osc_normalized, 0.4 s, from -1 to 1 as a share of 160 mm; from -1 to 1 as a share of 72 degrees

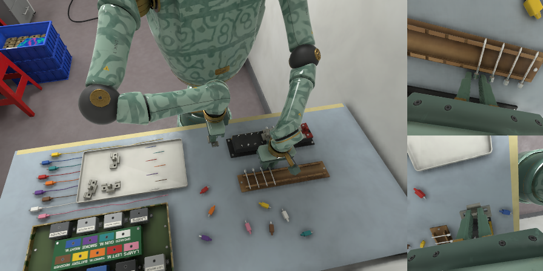R 331 -128 100, 0 -2 -100, -96 26 -1, 11. L 487 26 22, 0 1 -100, -27 -96 -1, 17. Base. Camera 699 -335 769, -48 23 -84, 43 90 0

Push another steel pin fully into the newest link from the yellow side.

[0.020, 0.068, 0.002, 0.000, 0.000, 0.000, 1.00, -0.003, 0.003, -0.003, 0.000, 0.000, 0.000, 0.70, 0.000, 0.000, 0.000]
